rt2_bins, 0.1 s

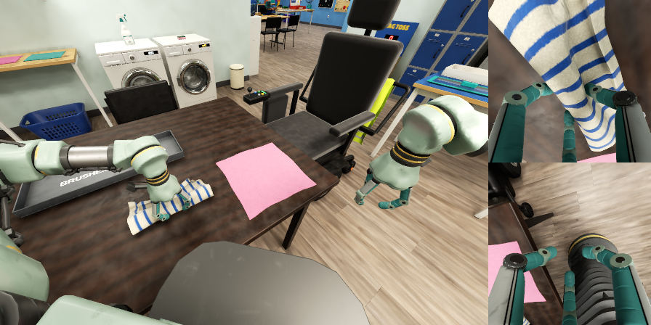R 451 -268 131, 0 0 -100, -100 0 0, 46, tips 0 -31 147, 27 15 146, -27 15 147. L 372 314 18, 0 0 -100, 71 70 0, 52, tips 0 33 147, 30 -18 147, -29 -18 147. Base. Camera 105 17 539, 70 14 -70, 20 -98 0

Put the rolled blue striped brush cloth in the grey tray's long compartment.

0 128 128 128 128 128 128 173 128 128 128 128 128 128 128 128 128 128 128 128 128 128 128 198 128 131 127 126 130 127 130 129 127 128 128 128
